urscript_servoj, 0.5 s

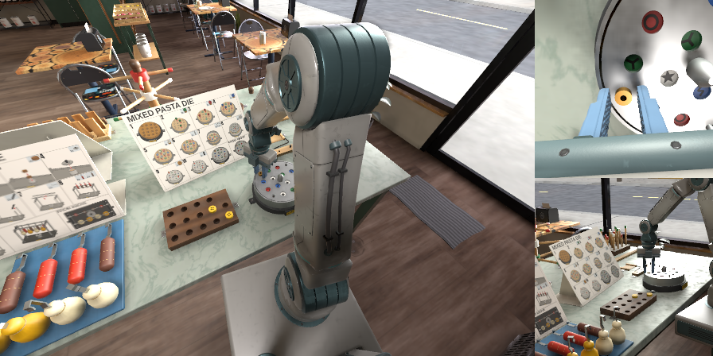R joints 4 14 6 122 -2 44 57, 459 8 80, 0 0 -100, -81 -59 0, 27. Torso joints 441. Camera -4 127 627, 61 -19 -77, -30 -95 0
servoj([0.0776, 0.2499, 0.1087, 2.1307, -0.0327, 0.7630, 0.9936])
rq_move(191)
set_torso([0.441])

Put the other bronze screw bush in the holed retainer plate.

servoj([0.1039, 0.1978, 0.1065, 2.0909, -0.0224, 0.8539, 0.9221])
rq_move(182)
